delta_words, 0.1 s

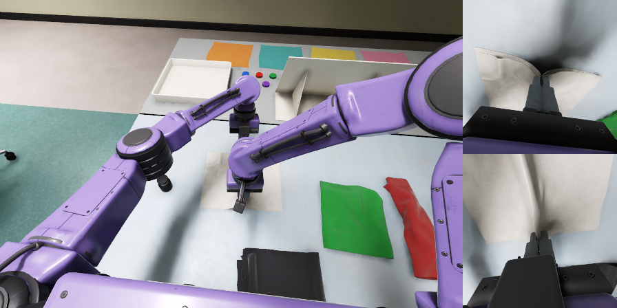R 36 586 263, 0 100 1, 100 0 -1, 6. L 42 584 449, 0 97 -25, 100 0 0, 4. Base. Head 6 54. Camera 643, 0 81 58, 100 0 0

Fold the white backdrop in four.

R right 17 up 31 away 4 ccw 7 close 4 L left 3 up 31 away 1 tipnear 1 ccw 7 close 2 B500500500
